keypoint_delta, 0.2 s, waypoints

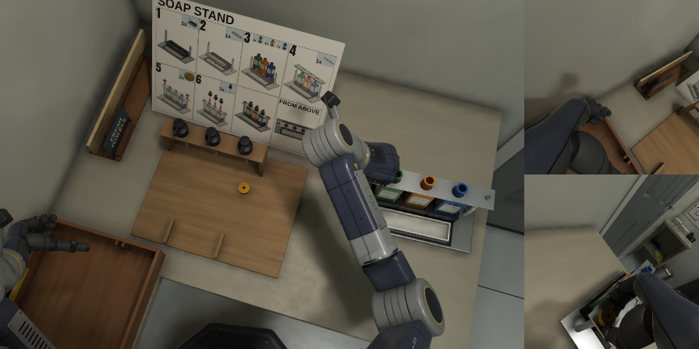R 214 930 357, 1 100 0, 99 -1 14, 15, tips 10 32 123, 25 63 125, 6 60 124, -10 43 56, -22 42 51. L -376 875 211, 60 75 30, 75 -39 -53, 96, tips 15 12 123, 21 -106 124, 4 -106 125, -13 -107 122, -28 -104 102. Base. Camera 1072, -1 94 35, 100 1 0

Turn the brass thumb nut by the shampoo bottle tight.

R500500502513499502484500498t507508498i499495499m500497499r499500500l500500500 L500500501 B500500500
